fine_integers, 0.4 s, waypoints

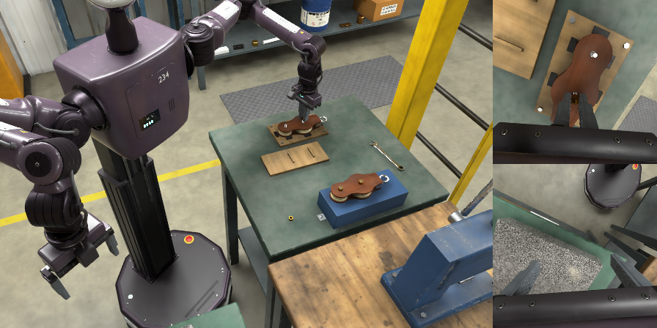R 331 -389 322, 0 0 -100, 0 100 0, 110. L 268 555 69, 0 0 -100, -97 23 0, 12. Base. Camera 834 -521 1058, -43 55 -72, 79 61 0
33109,-38866,32230,11,-31389,-5,11000,26784,55483,6865,19506,-24572,28,1193,0,0,0

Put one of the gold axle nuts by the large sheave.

33075,-38871,32237,10,-31400,-16,11000,26720,55495,6427,19516,-24575,31,0,3,-2,-2
